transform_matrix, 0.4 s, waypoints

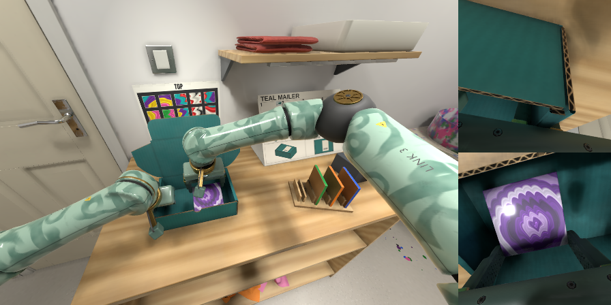R 578 -38 46, 25 -1 -97, 2 100 -1, 95. L 571 108 21, 53 -2 -85, 3 100 0, 9. Base. Head -15 36. Camera 216 -23 445, 78 -21 -59, -26 -97 0
right matrix: -0.967 0.025 0.255 0.578 0.022 1.000 -0.013 -0.038 -0.255 -0.007 -0.967 0.046; gripper: 0.095
left matrix: -0.846 0.030 0.533 0.571 0.024 1.000 -0.019 0.108 -0.533 -0.003 -0.846 0.021; gripper: 0.009
base: 0.000 0.000 0.000
head: -0.260 0.629

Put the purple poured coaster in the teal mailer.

right matrix: -0.966 0.023 0.259 0.587 0.019 1.000 -0.016 -0.039 -0.259 -0.010 -0.966 0.018; gripper: 0.092
left matrix: -0.835 0.032 0.550 0.571 0.023 0.999 -0.022 0.109 -0.550 -0.006 -0.835 0.018; gripper: 0.008
